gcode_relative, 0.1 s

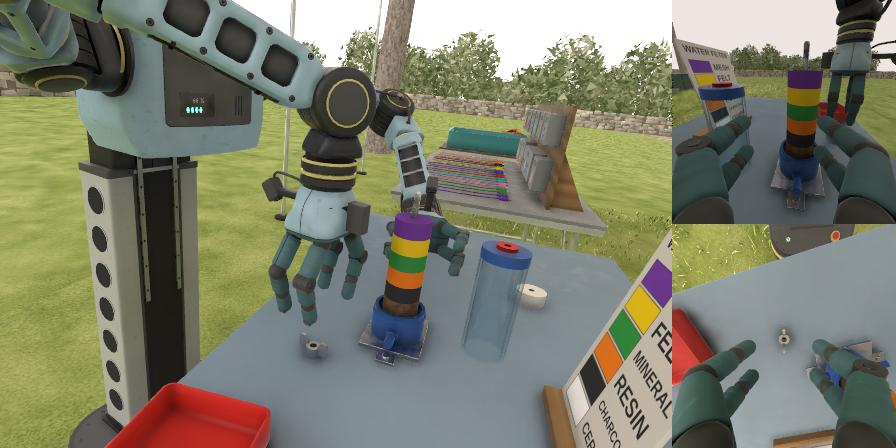R 478 -161 85, 0 0 -100, 4 100 0, 58, tips 19 -37 131, 19 37 131, -19 37 131, -19 -37 131. L 543 20 102, 38 -92 0, -92 -38 0, 69, tips 19 43 131, 19 -42 131, -19 -42 131, -19 42 131. Base. Camera 707 -521 320, -48 81 -32, 84 54 9

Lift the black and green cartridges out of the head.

T1 G91 G1 X0.0 Y0.0 Z0.0 A0.0 B0.0 C0.0 S58.0
T2 G91 G1 X1.8 Y-12.6 Z-0.4 A0.0 B0.0 C0.0 S68.7
